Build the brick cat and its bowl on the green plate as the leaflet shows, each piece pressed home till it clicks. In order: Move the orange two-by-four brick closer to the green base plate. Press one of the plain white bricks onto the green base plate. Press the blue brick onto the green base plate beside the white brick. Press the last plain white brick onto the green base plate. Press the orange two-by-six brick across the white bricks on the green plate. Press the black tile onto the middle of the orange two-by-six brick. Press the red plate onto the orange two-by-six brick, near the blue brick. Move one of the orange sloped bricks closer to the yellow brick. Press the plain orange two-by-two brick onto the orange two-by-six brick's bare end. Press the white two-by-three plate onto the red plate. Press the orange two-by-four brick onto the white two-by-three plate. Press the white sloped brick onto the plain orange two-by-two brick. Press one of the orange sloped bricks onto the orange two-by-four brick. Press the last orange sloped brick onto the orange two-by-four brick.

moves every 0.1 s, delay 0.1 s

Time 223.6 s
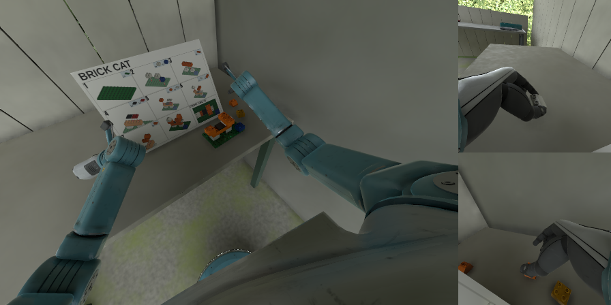C554 R508599410453569555577501564034t515513625i515581626m506543574e554587312 L391609317451568555574500567015t516475624i516434625m507456564e420597241

L535488504500518500500
L535489506500518500500
L535490508500518500500e500501499
L535491510500518500500e500499501
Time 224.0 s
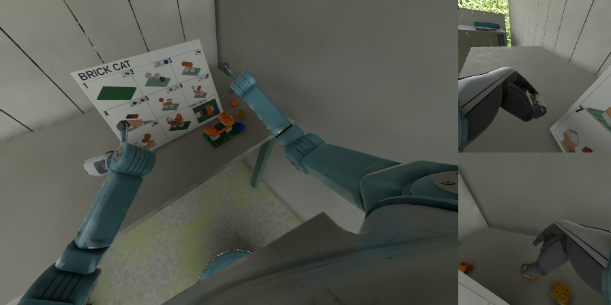C554 R508599410453569555577501564034t515513625i515581626m506543574e554587312 L407604319467568565589500545015t516475624i516434625m507455563e421599238

L535492511500518500500e502499502
L535492511500518500500e503499503
L535493512500518500500e503499504
L534493514500518500500e503498505
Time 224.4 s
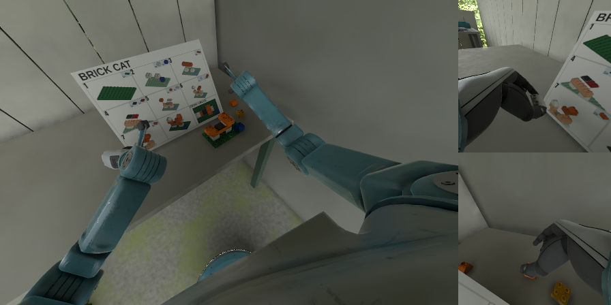C554 R508599410453569555577501564034t515513625i515581626m506543574e554587312 L423600324485569571598501520015t516475624i516434625m507455563e422599239

L534494515500519500500e503498506
L534494515500519500500e502497507
L534495515500518500500e503497508
L533494516500518500500e503495509
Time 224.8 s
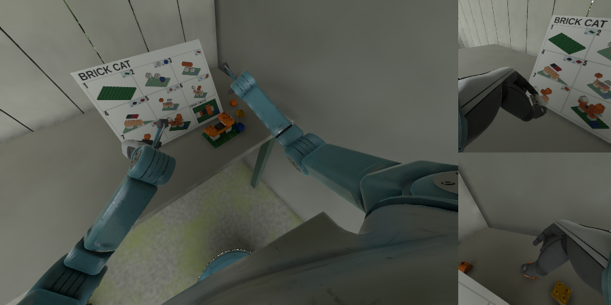C554 R508599410453569555577501564034t515513625i515581626m506543574e554587312 L438597330504569572600501493015t516475624i516434625m507455563e423598241

L533495517500519500500e503495509
L533496518500519500500e503494510
R500500500 L533497518500518500500e503494511
L533497518500518499500e503493511
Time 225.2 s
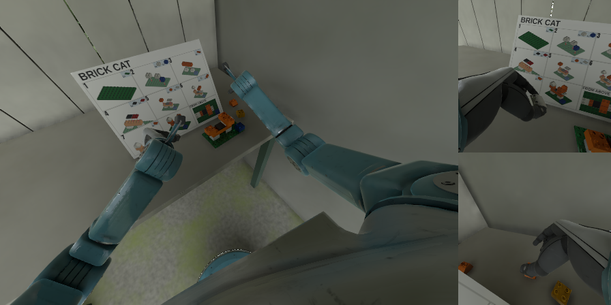C554 R508599410453569555577501564034t515513625i515581626m506543574e554587312 L454595337523569568594501466015t516475624i516434625m507455563e425596246

L533498519500518499500e503492512
L533499519500518500500e504491512
L531501519500518500500e504491512
L529503518500516500500e505491512
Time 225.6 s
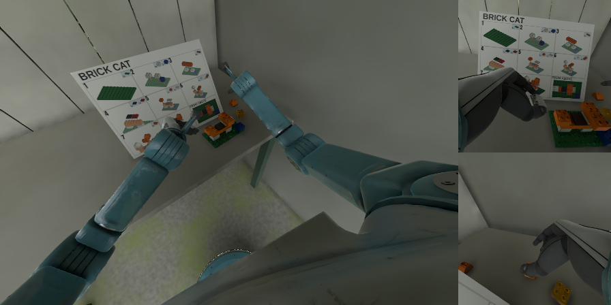C554 R508599410453569555577501564034t515513625i515581626m506543574e554587312 L469595345541569560582501443015t516475624i516434625m507455563e426592251

L524506516500513500500
L518507513500510500500
L511509508500507500500
L505509504500504500500
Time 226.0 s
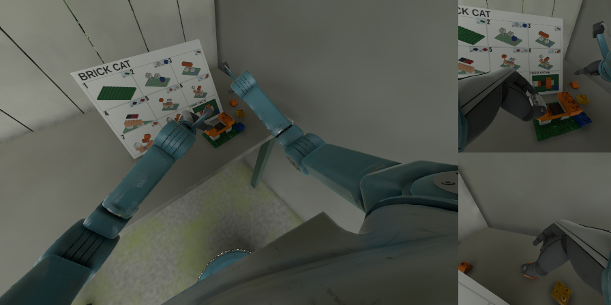C554 R508599410453569555577501564034t515513625i515581626m506543574e554587312 L480597352552570550569501428015t516475624i516434625m507455563e429589255

L502507501
L501504500
L500502500
hold
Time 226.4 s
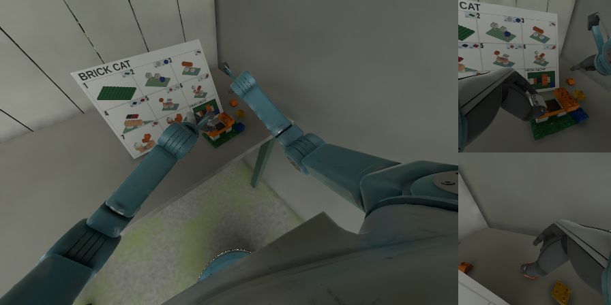C554 R508599410453569555577501564034t515513625i515581626m506543574e554587312 L481600353553570548566501425015t516475624i516434625m507455563e429589255

hold
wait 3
L499501501499500499500
L499502502499500498500
L499502502
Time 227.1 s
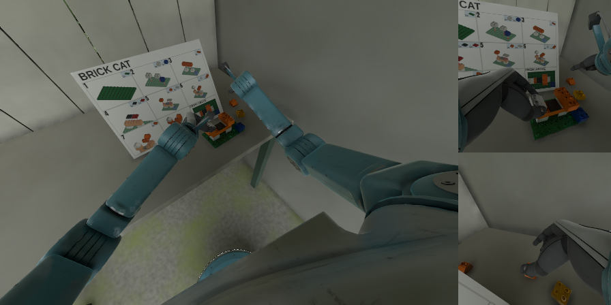C554 R508599410453569555577501564034t515513625i515581626m506543574e554587312 L481600353554570548566500425015t516475624i516434625m507455563e429589255

L499502501t503478493
L499502501
L500502502
L500502502
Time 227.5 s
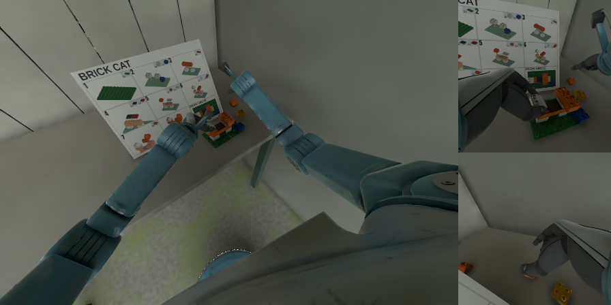C554 R508599410453569555577501564034t515513625i515581626m506543574e554587312 L481601353555569548566499425015t516475624i516434625m507455563e429589255

L500501502
hold
L500502501
hold
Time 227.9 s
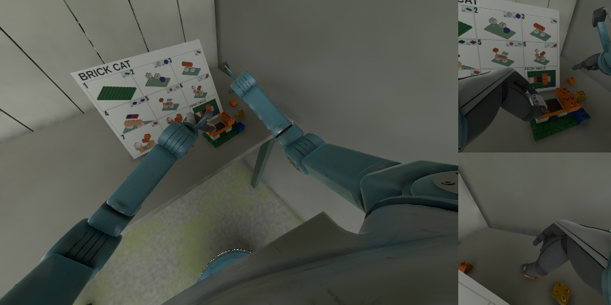C554 R508599410453569555577501564034t515513625i515581626m506543574e554587312 L481601354555569548566499425015t517475624i516434625m507455563e430589255

L500504499499500500500
L500506499
L501507499
L501508499498499501500
L501509499
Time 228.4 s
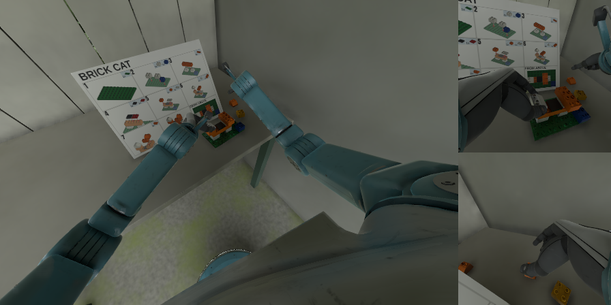C554 R508599410453569555577501564034t515513625i515581626m506543574e554587312 L481602354555569547566499425015t517474624i516434625m507455563e430590255

hold
Lt500479494
L500503499499500500500
L500500499500500499500
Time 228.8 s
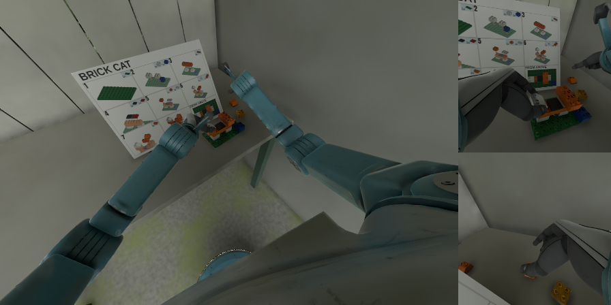C554 R508599410453569555577501564034t515513625i515581626m506543574e554587312 L481602354554570547567499425015t518474624i516434625m507455563e430590256

L500500499
L500500499500500500500
hold
hold
L500503500499500501500t501474492i504527490
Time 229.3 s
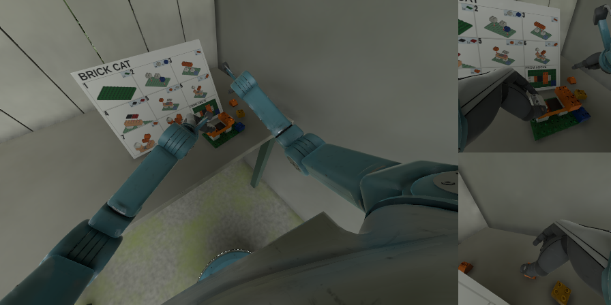C554 R508599410453569555577501564034t515513625i515581626m506543574e554587312 L481602354555569547567499425015t517475624i516434625m507455563e430590255

L501506500498500502500t502464485i506536482
L501508500497500503500t502463484i507537481
L501510500495500504500t503461484i508538481
L501512501e501497504
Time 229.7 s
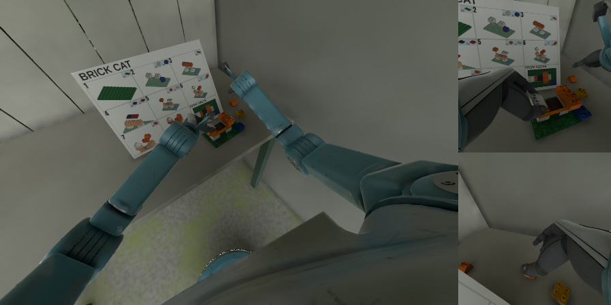C554 R508599410453569555577501564034t515513625i515581626m506543574e554587312 L481603354553572546566499425014t517474624i516435625m507455563e430589256

L501515501
L501517500499500499500
L501518500499500498500
L501519500499499498500
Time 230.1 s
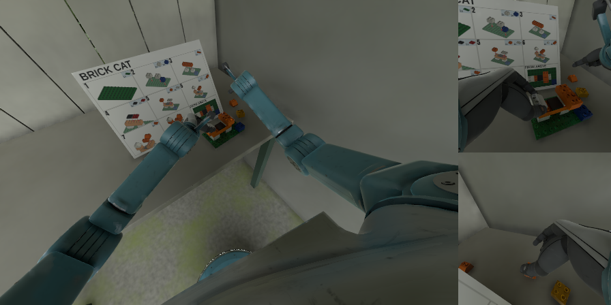C554 R508599410453569555577501564034t515513625i515581626m506543574e554588312 L481603354553571546566499425014t517475624i515435625m507455563e430588257

L501518500498499499500
hold
L502516501497499500500
L502514501
L502512501
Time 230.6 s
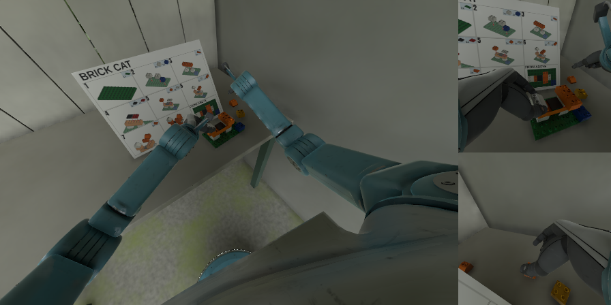C554 R508599410453569555577501564034t515513625i515581626m506543574e554588312 L481603354554569547566499425015t518475624i515435625m507455563e430590256

L502510501497500501500
L502508501
hold
L501507501
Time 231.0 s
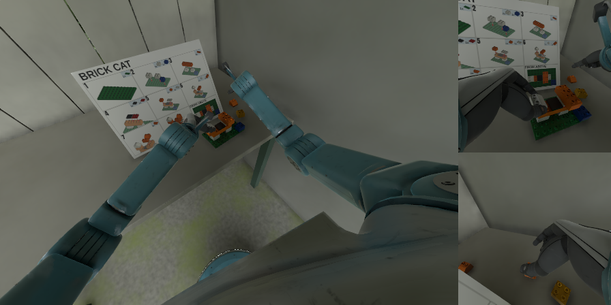C554 R508599410453569555577501564034t515513625i515581626m506543574e554587312 L481603354554570546566499425015t517475624i515435625m507455563e430589256

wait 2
R500503501 L501504500500500500500t501478494i503520493
R500507501 L500501500t501500500i500501500
R500516500 L500500500t500501500i500499500
R500524500 Lt500501500i500499500
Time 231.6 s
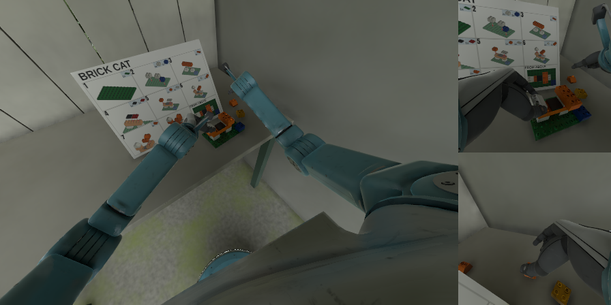C554 R508600410453569555577501564034t515513625i515581626m506543574e554588311 L481602354554570546566499425016t517476624i515435625m507455563e430589256

R500526500 Lt500501500i500498500
R499524499 Lt500502500i500498500
R499518499 Lt499508499i500491500m500501504
R500512500 Lt499511499i500487500m500501506
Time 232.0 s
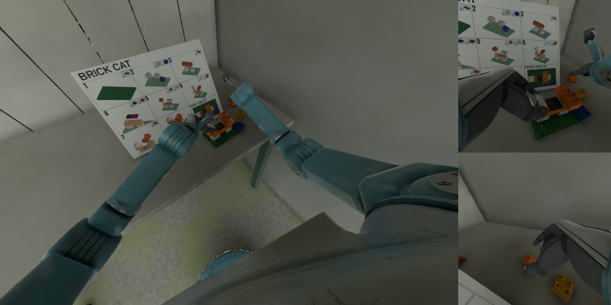C554 R508610410453569555577501564034t515513625i515581626m506543574e554590309 L481602354554570546566499425020t517478624i515432625m507455563e430589256

L499495499t499508500i500490500
R500502500 L496489496m499500506
L489485491t499500500m499500506
L482484485500501500500e479498492
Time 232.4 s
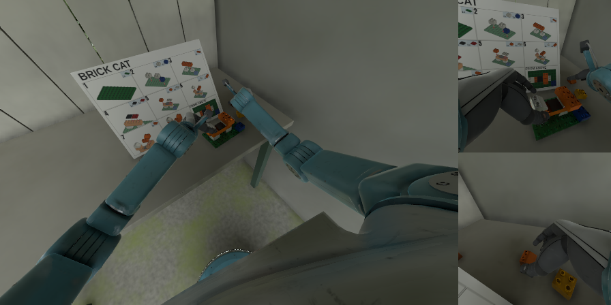C554 R508613410453569555577501564034t515513625i515581626m506543574e553591308 L480600353554570546566499425034t516488624i515420625m507456569e429589256

L474484477m500500503e470499486
L469483472500501500500e466500481
L465484468500502500500
L463484467500502500500
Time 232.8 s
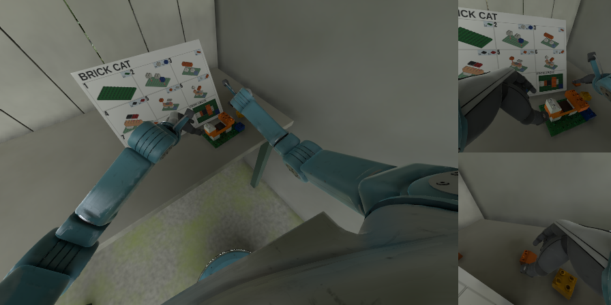C554 R508613410453569555577501564034t515513625i515581626m506543574e553591308 L470593344554570546565499424034t515487624i515420625m506456574e418589250

L462485466500502500500
L461486466500502500500e463493468
L461487466500503500500e462489465
L461487466500503500500e464486462
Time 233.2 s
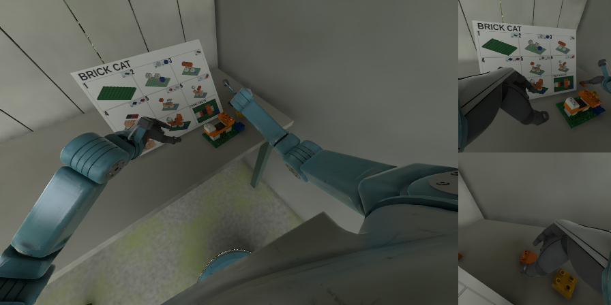C554 R508613410453569555577501564034t515513625i515581626m506543574e553591308 L454586329556570545563499423034t515487624i515420625m506456574e402588238

L461487465499503500500
L462487465499503500500
L461487466500503500500
L461488466500504500500
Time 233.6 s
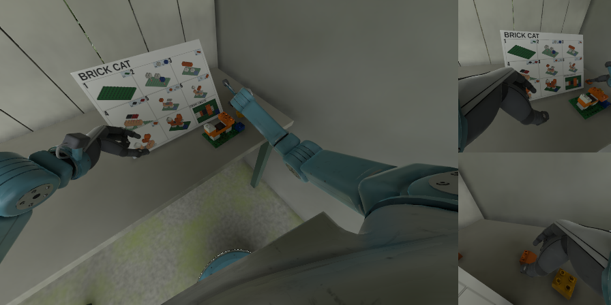C554 R508613410453569555577501564034t515513625i515581626m506543574e553591308 L437580314557570542560499420034t515487624i515420625m506456574e388581220

L461488466
L461488466500503500500
L462489466500503500500e485443441
L463489467500503500500
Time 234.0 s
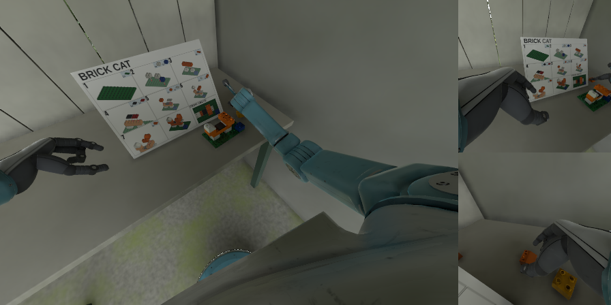C554 R508613410453569555577501564034t515513625i515581626m506543574e553591308 L421575299559570540556500417034t515487624i515420625m506456574e378566196

L467490470
L472491474499502500500e508405469
L473491476e515428478
L467490474500501500500e518460475
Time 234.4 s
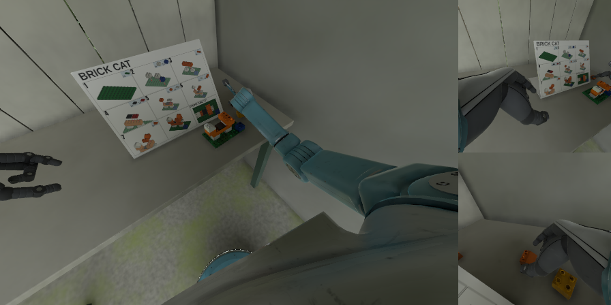C554 R508613410453569555577501564034t515513625i515581626m506543574e553591308 L407571286561571537553499415034t515487624i515420625m506456574e377530176

L466490472e517484472
L471490474501502500500
L476492478
L480495482
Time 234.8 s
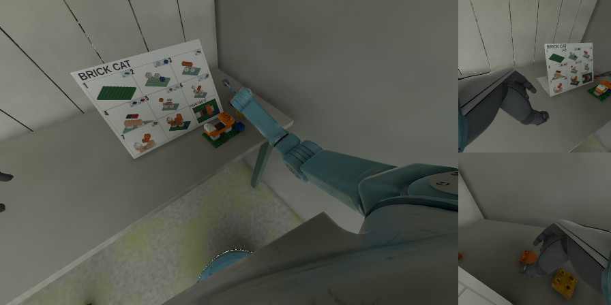C554 R508613410453569555577501564034t515513625i515581626m506543574e553591308 L394567275561570537552500415034t515487624i515420625m506456574e384520166

L484496485
L489497489
L492498493500501500500
L496499496
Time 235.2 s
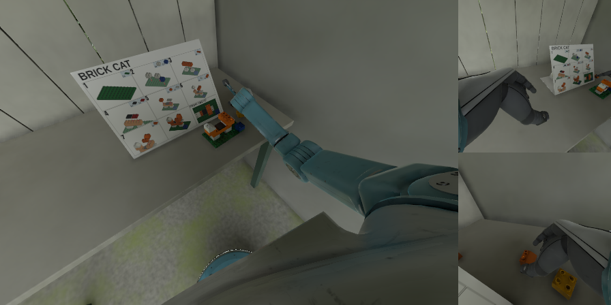C554 R508613410453569555577501564034t515513625i515581626m506543574e553591308 L387564268561570537551500414034t515487624i515420625m506456574e387520161

hold
hold
hold
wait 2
R499502501500499500500
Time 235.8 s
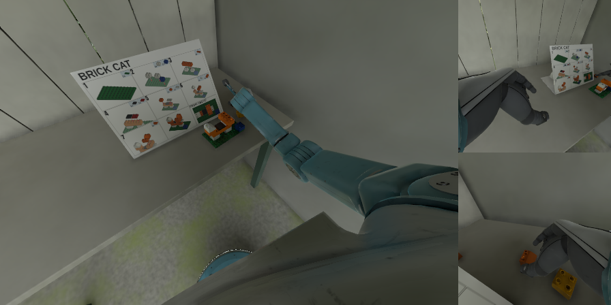C554 R508613410453569555577501564034t515513625i515581626m506543574e553591308 L385564267561570536551500414034t515487624i515420625m506456574e388520160

R498505503501498500500
R497508503
R498510502501499500500
R499509501
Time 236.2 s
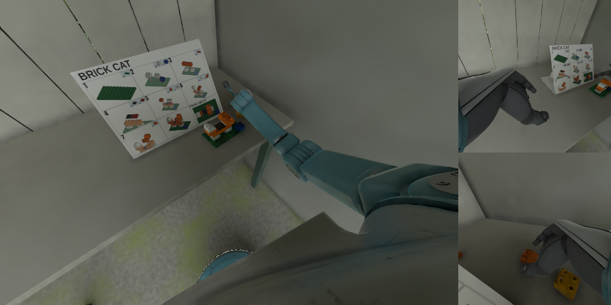C554 R507615411452568555576500566034t515513625i515581626m506543574e553591308 L386564267561570536551500414034t515487624i515420625m506456574e388520160

R500507500
R499504500
hold
hold
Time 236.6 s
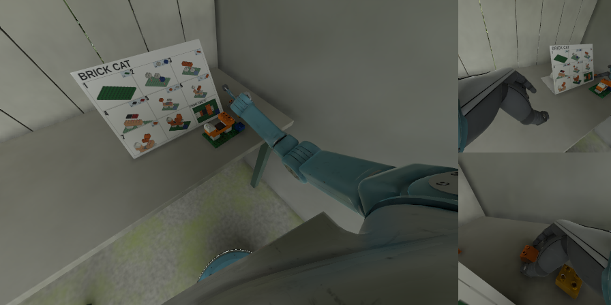C554 R507618411452568555575500566034t515513625i515581626m506543574e552591308 L386564267561570536551500414034t515487624i515420625m506456574e388520160

hold
Rt500505500i500495500
hold
Ri500495500
Rt500504500i500494500
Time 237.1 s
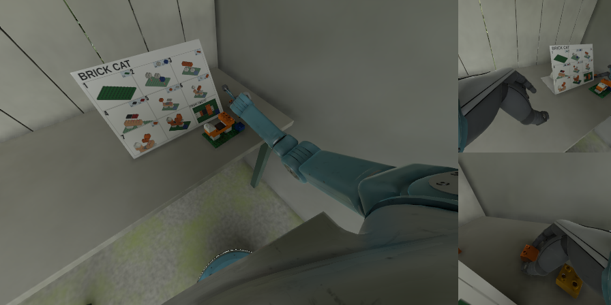C554 R506618411452568555575500566028t515517625i515577626m506543574e552591308 L386564267561570536551500414034t515487624i515420625m506456574e388520160

Rt500504500i500494500
Rt500504500i500494500
Rt500505500i500493500
Rt500505500i500493500
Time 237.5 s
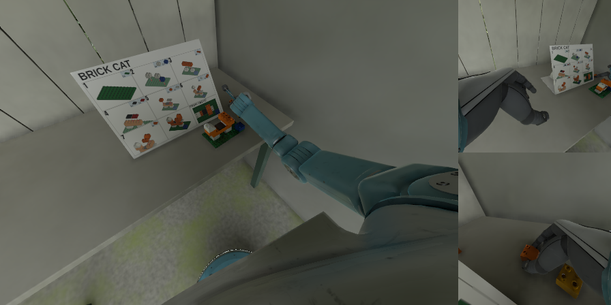C554 R506618411452568555575500566021t515521625i515570626m506543574e552591308 L386564267561570536551500414034t515487624i515420625m506456574e388520160

Rt500505500i500493500
Rt500501499i500497499
Rt501510498i502489497m500500499
Rt502519495i503481494m500500497
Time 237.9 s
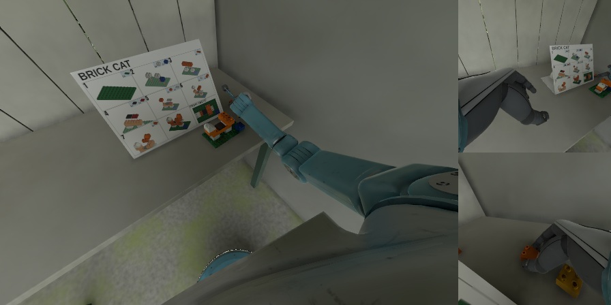C554 R506618411452568555575500566017t515523625i515566626m506543574e552591308 L386564267561570536551500414034t515487624i515420625m506456574e388520160

Rt502525493i503477492
Ri503478492m500500497
Rt502525492i504477491m500500497
Rm500500497
Rm500500497
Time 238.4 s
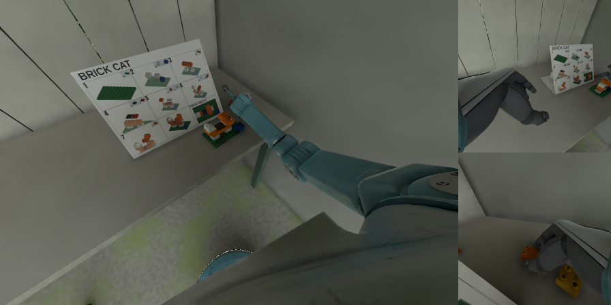C554 R506618411452568555575500566015t515524624i515565625m506544570e552591308 L386564267561570536551500414034t515487624i515420625m506456574e388520160

hold
Rt502524493m500500497
R500497500
R500491499m500500497e504497502
R499484495
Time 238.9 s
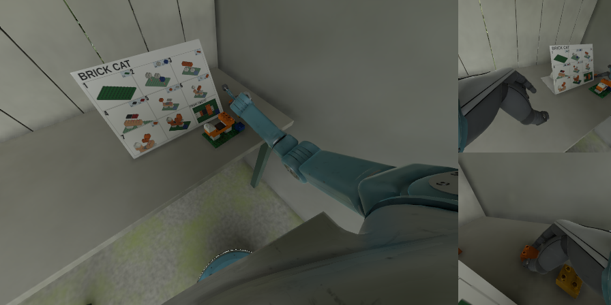C554 R506618411452568555575500566015t515525624i515565625m506544566e552591308 L386564267561570536551500414034t515487624i515420625m506456574e388520160

R497479488
R495475478m500501498
R492472468
R489472460 L500500500
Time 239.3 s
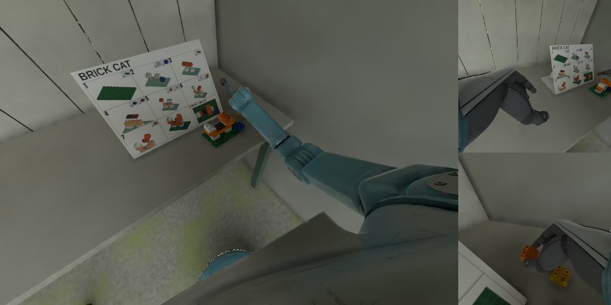C554 R505608404452568555575500566015t515525624i515565625m506544563e555592307 L385564267561570536551500414034t515487624i515420625m506456574e388521160

R487473456500500501500e502510488
R487476455e500509489
R488480456500501500500e497509489
R489484459e495508489
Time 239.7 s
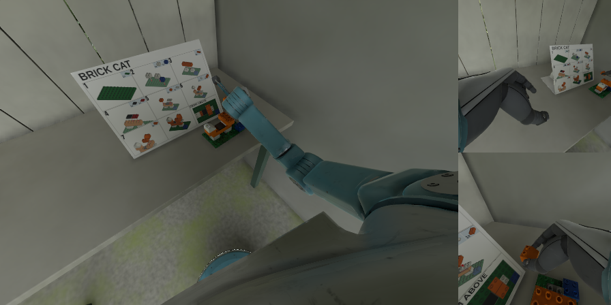C554 R500597385451567556575500566015t515525624i515565625m506545562e556597302 L385564267561570536551500414034t515487624i515420625m506456574e387521160

R490489464500500500500
R491496470
R493505477500500500500
R495509485
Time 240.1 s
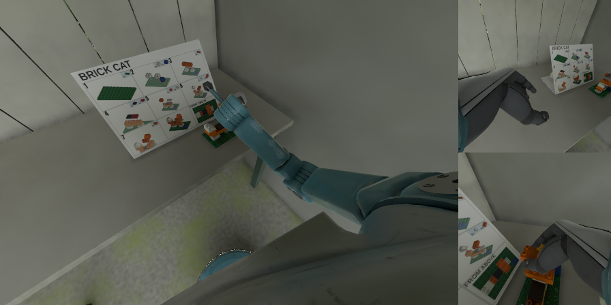C554 R496593371452567556576500565015t515525624i515565625m506545562e554600297 L385564267561570536551500414034t515487624i515420625m506456574e387521161

R498510493
R500507499
R500504500
hold
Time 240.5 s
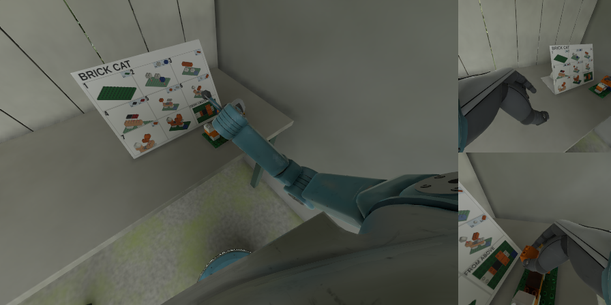C554 R495597368452567556576500565015t515525624i515565625m506545562e554602294 L385564267561570536551500414034t515487624i515420625m506456574e387521160

hold
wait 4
R500501502
R501502503500500499500
R501503503
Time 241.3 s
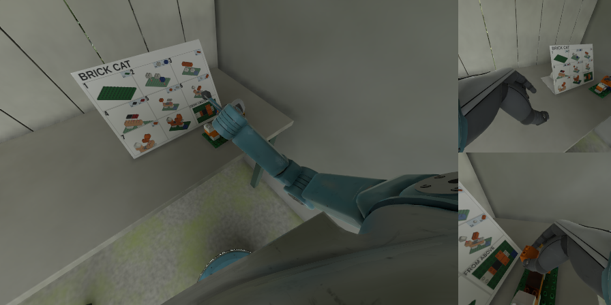C554 R495597369452567556576500565015t515525624i515565625m506545562e554602294 L385564267561570536551500414034t515487624i515420625m506456574e388521161

R501503502500500499500
R501502501
R501502501
R500502502
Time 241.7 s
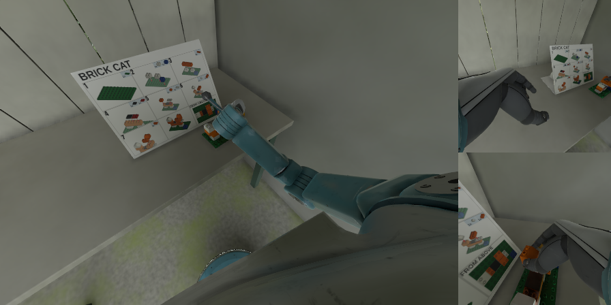C554 R496598369453568556576499565015t515525624i515565625m506545562e554602294 L385564267561570536551500414034t515487624i515420625m506456574e388521160

R500501502
R501501502
R501502502
R500503500
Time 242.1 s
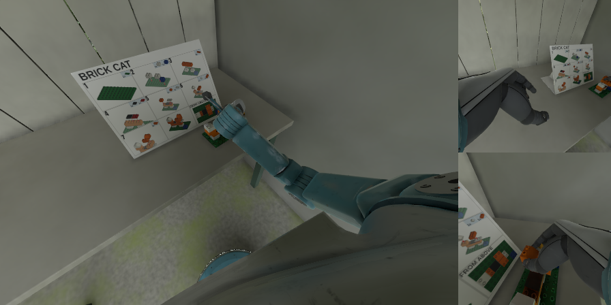C554 R496598370452568556576499565015t515524624i515565625m506545562e554602294 L385564267561570536551500414034t515487624i515420625m506456574e388521161

R500504499
R499505498499500499500
R499507497
R499508498498500499500
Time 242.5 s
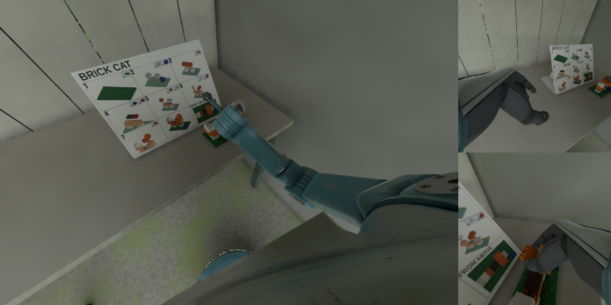C554 R496599370453568556576499565015t516525624i515565625m506545562e554602294 L385564268561570536551500414034t515487624i515420625m506456574e387521161

R499508498
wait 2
R499503499499500500500
R499500499500500500500e502499503
R499499500t499524493
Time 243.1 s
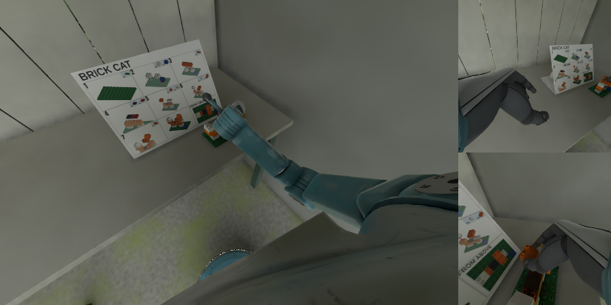C554 R496599370453568556576499565015t516525624i515565625m506545562e554602293 L385565268561570536551500414034t515487624i515420625m506456574e387521161

R499500500
hold
hold
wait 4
R500504500501500500500t502534487i506467485m500500501
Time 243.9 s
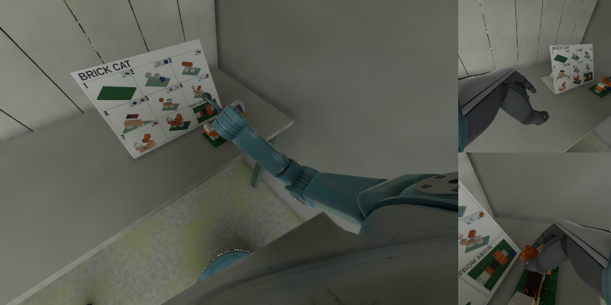C554 R496599369453568556576499565015t515525624i515565625m506545562e555602294 L385564267561570536551500414034t515487624i515420625m506456574e388520160

R500507500501500501500t503540483i507462481
R501509499502500502500i508462480
R501511499502500502500i507461480
R501513500500500500500m500500499
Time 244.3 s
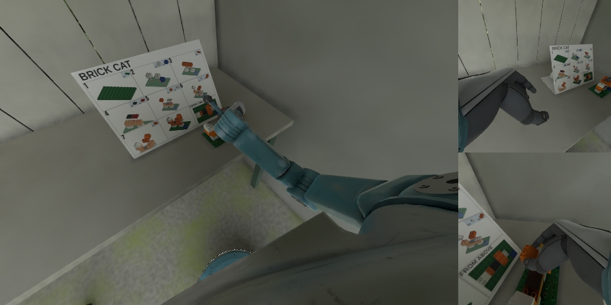C554 R496600370451565558576499565014t516525624i516565625m506545563e556603293 L385564268561570536551500414034t515487624i515420625m506456574e388521161

R501514500497500498500
R501515500495500497500t503540483
R500517500494500496500
R500517500494501496500
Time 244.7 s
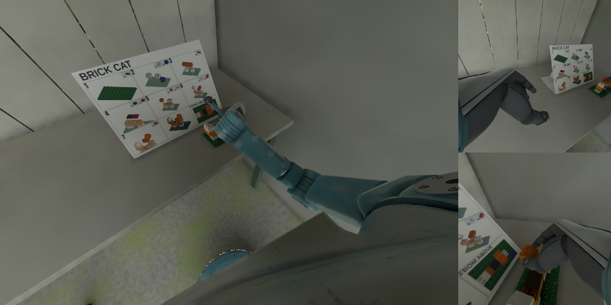C554 R496600370451566558576499565014t518525624i516565625m506545562e556603293 L385564268561570536551500414034t515487624i515420625m506456574e387521161

R500516500495501496500
hold
R501515500
R501513500498500499500
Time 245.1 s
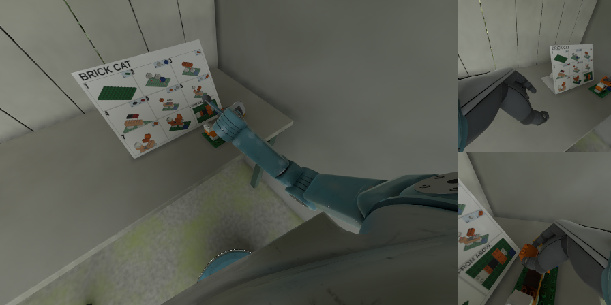C554 R496600370453568556576498565014t519526624i516565625m506545562e555602294 L385564268561570536551500414034t515487624i515420625m506456574e387521161

R500511500499501500500
R500509500499501500500
R500508500499501500500
R500507500
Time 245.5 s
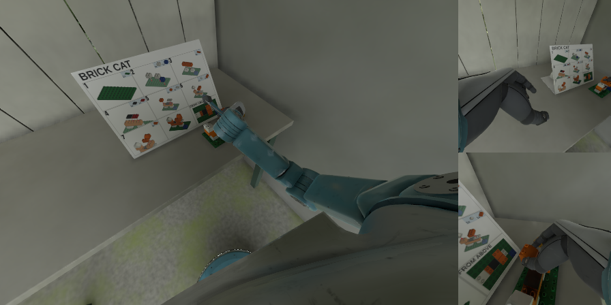C554 R496600369452567557576498565014t518526624i516565625m506545562e555603293 L385564267561570536551500414034t515487624i515420625m506456574e388521161

hold
R501507500
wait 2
R500504500499500500500t501521494i503479493
R500502500500500500500t500501500i500499500
R500501500t500499500i500501500
R499501501500501500500t500499500i500501500
Rt500499500i500501500
